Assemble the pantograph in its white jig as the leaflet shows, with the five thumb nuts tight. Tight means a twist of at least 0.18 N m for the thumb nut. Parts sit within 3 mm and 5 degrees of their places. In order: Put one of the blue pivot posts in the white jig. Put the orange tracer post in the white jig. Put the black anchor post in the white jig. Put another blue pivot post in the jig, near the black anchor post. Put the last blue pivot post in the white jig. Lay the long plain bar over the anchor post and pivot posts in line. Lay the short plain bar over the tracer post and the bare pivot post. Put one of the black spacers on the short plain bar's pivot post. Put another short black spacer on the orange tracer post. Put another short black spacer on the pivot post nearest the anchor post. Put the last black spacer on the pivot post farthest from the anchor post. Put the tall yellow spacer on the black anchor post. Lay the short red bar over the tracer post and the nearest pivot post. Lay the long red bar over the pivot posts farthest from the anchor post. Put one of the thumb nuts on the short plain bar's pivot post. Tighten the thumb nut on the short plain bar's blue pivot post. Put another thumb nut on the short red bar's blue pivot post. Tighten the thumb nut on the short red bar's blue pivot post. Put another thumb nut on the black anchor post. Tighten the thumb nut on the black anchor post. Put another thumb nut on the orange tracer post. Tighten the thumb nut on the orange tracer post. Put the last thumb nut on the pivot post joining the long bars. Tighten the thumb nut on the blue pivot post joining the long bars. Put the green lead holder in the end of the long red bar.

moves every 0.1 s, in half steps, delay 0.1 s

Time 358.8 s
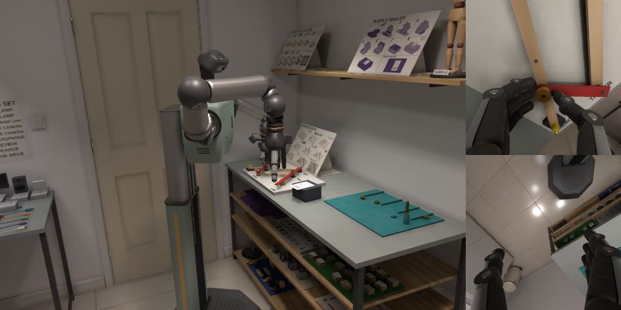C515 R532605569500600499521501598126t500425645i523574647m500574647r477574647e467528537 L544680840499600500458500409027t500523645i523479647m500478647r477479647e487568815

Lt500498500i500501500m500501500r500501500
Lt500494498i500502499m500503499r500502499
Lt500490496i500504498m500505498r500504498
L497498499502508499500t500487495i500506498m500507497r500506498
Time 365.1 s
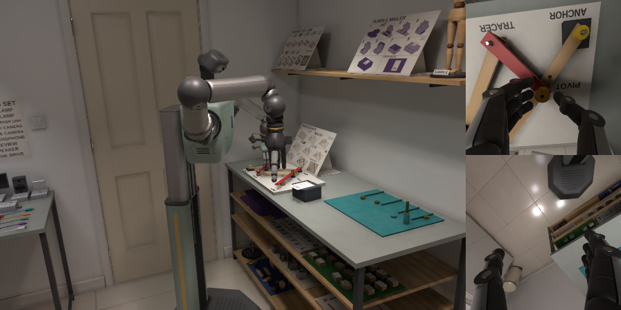C515 R532605569500600499521501598126t500425645i523574647m500574647r477574647e467528537 L544680841499600501463499593032t500526645i523476647m500476647r477476646e491562814

L497496499500392500500
L497498499500392500500
L497498499500394500500
L497498497500394500500
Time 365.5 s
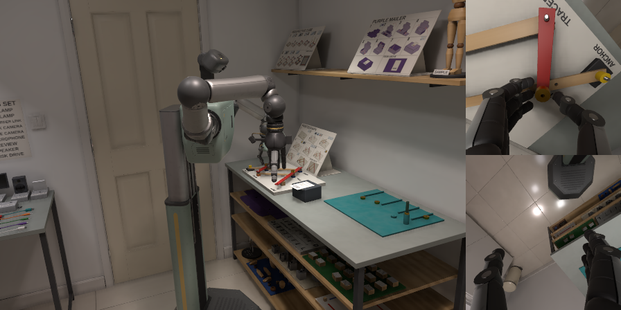C515 R532605569500600499521501598126t500425645i523574647m500574647r477574647e467528537 L544680841499600501407499538032t500526645i523476647m500476647r477476646e490564815

L497498497500394500500e488514502
L497498497500392500500
L499496498500392500500
L497496499500394500500
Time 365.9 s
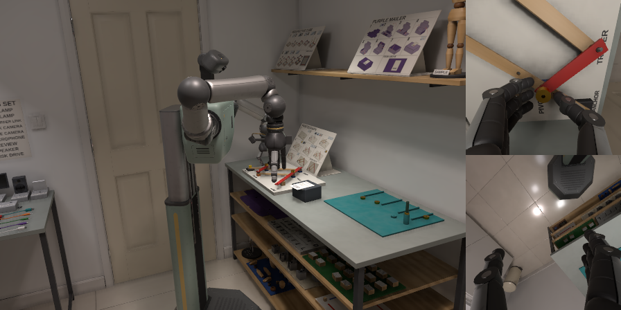C515 R532605569500600499521501598126t500425645i523574647m500574647r477574647e467528537 L544680840499600500408499460032t500526645i523476647m500476647r477476646e488566815

L499498498500394500500t500498500i500502500m500503499r500501500
L499498498500394500500t500495500i500505500m500506499r500505500
L499498498500400500500
L499498498500436500500t500495500i500505500m500505500r500505500
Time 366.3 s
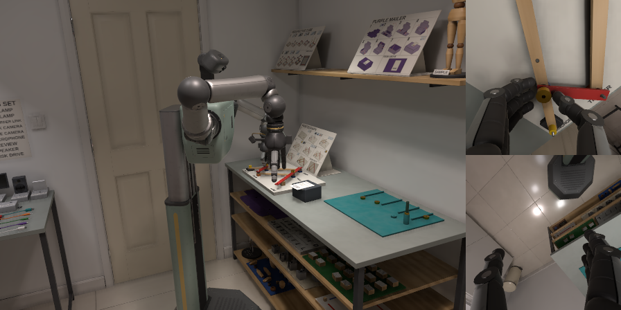C515 R532605569500600499521501598126t500425645i523574647m500574647r477574647e467528537 L545680840499600500463500407025t500523645i523480647m500480646r477479647e487568815

L497498499t500495500i500504500m500504500r500505500
Lt500497499i500501500m500501500r500501500
Lt500493498i500503499m500503499r500502499
L497498499502508499500t500489496i500505498m500506498r500504498
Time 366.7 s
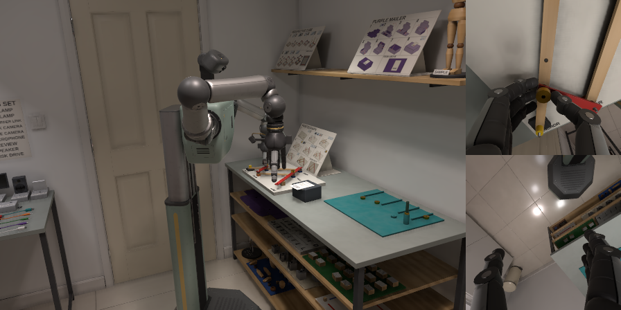C515 R532605569500600499521501598126t500425645i523574647m500574647r477574647e467528537 L544680840499600500472500404022t500520645i523483647m500481647r477483647e487568815

L497498499502544499500e498500501
L497498499500584500500t500489496i500505499m500510497r500505499
L498498501500602500500
L498498501500608500500m500512497
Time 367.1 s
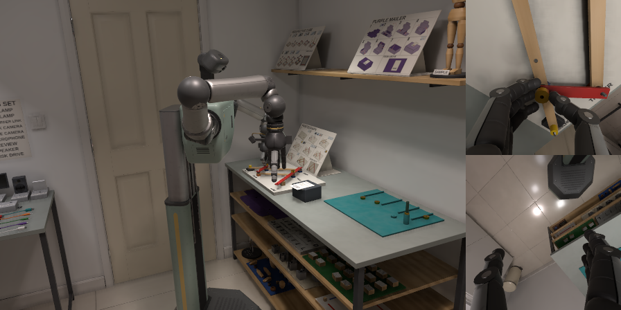C515 R532605569500600499521501598126t500425645i523574647m500574647r477574647e467528537 L544680840499600501428500431019t500517644i523488645m500480647r477488645e488567815

L497498499500606500500t500491497
L497498499500608500500t500492498m500511497e502494499
L498498501500608500500t500494498m500509497
L498498501498606501500t500495498i500499500r500499500
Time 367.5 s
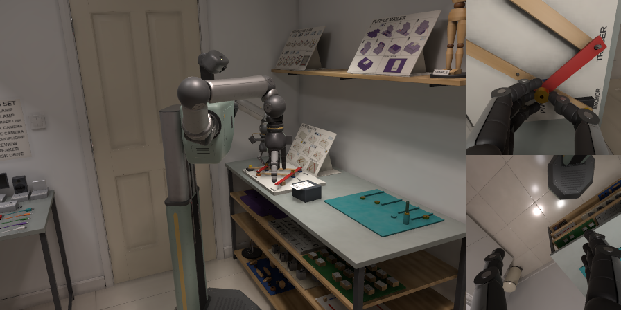C515 R532605569500600499521501598126t500425645i523574647m500574647r477574647e467528537 L544680840499600501400499503020t500517644i523489645m500480647r477489645e489565815

L498500501500606500500t500496499m500508498r500498501
L497500499500606500500t500497499i500498501
L497498499500606500500m500507498r500498501
L500498500500606500500t500497499m500508498e506498500
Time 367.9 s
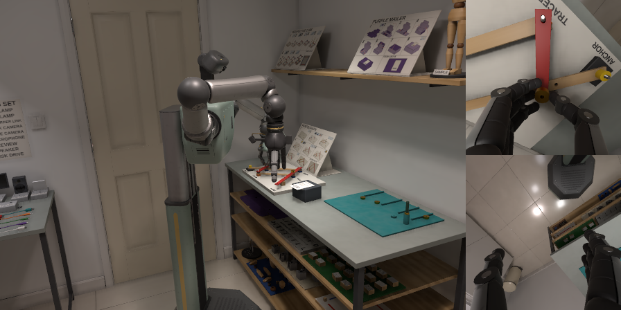C515 R532605569500600499521501598126t500425645i523574647m500574647r477574647e467528537 L544680841499600501432499574020t500518645i523488645m500480647r477487645e491563814

L500498500500608500500i500499500m500507498
L497500499500608500500t500497499
L497500499500608500500
L499498498499606498500m500507498
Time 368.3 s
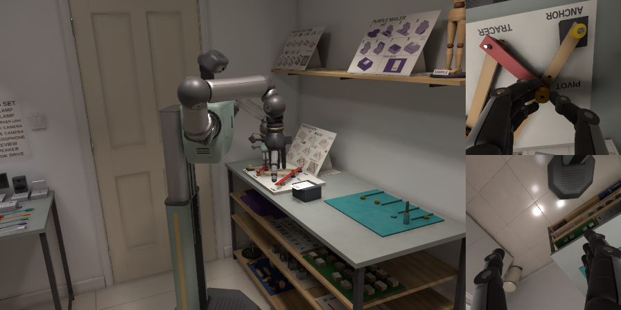C515 R532605569500600499521501598126t500425645i523574647m500574647r477574647e467528537 L544680841499600501506499600020t500518645i523487646m500481647r477486646e492561814

L499498498499606498500
L499498498502606499500t500495499m500508498e502496499
L499498498502606499500
L499498498500608500500
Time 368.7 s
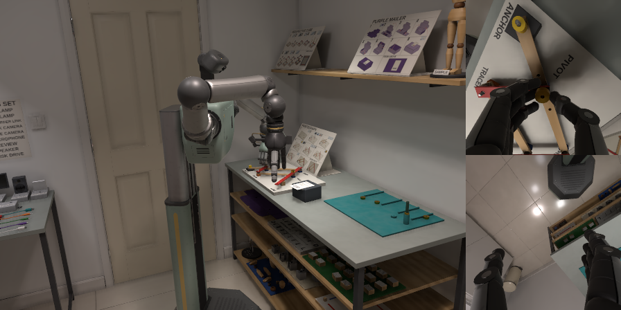C515 R532605569500600499521501598126t500425645i523574647m500574647r477574647e467528537 L545680840499600501576500565020t500518645i523487646m500481647r477486646e493560814

L497498499500608500500m500507498
L499500498499606498500t500496499
L497498499499606498500t500497499
L497498497500608500500t500498499m500506498r500499500
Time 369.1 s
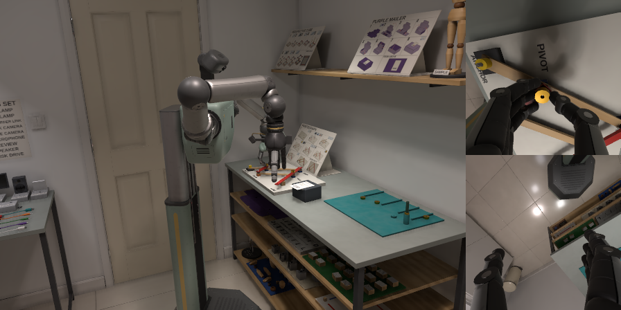C515 R532605569500600499521501598126t500425645i523574647m500574647r477574647e467528537 L545680841500600501600500492020t500518645i523487646m500481647r477486646e495557813

L497500497500608500500i500499500e506494498
L497500497499608498500
L497498499499608498500t500497499m500507498
L497498499500600500500i500501500m500506499
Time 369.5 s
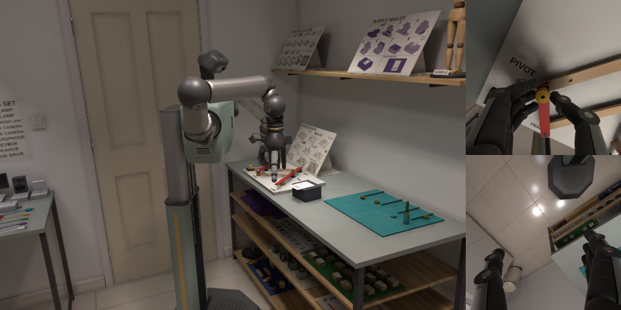C515 R532605569500600499521501598126t500425645i523574647m500574647r477574647e467528537 L545680840500600501563501422021t500519645i523486646m500481647r477486646e497555813

L497498499500562500500t500499500i500501500m500502500
L497498499500524500500t500501500i500501500m500499500
Li500499500r500499500
Lt500501500i500498500m500499500
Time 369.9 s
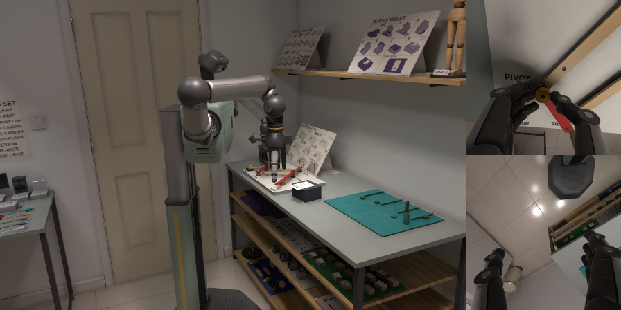C515 R532605569500600499521501598126t500425645i523574647m500574647r477574647e467528537 L545680840499600501538501408023t500520645i523487646m500480647r477485646e498554812

Lt500501500i500497500m500499500r500498500
Lt500503500i500496500m500497500r500496500
Lt500506500i500492501m500495500r500493501
Lt500505500r500493501
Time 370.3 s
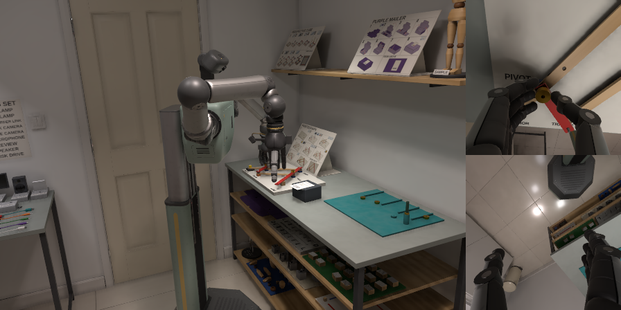C515 R532605569500600499521501598126t500425645i523574647m500574647r477574647e467528537 L545680840499600501539501408028t500523645i523482646m500478647r477482646e498554812

Li500494501m500498500
Lr500497500
hold
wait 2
L497498499500456500500
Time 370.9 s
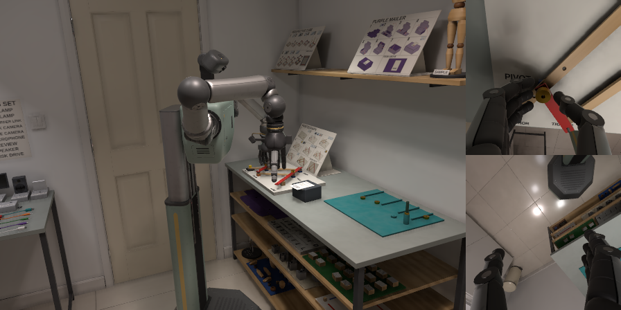C515 R532605569500600499521501598126t500425645i523574647m500574647r477574647e467528537 L545680840499600501539501408033t500526645i523477647m500475647r477477646e498554812

L499498498502410499500
L500498500502394499500e487514504
L500498500500394500500
L497498499500394500500
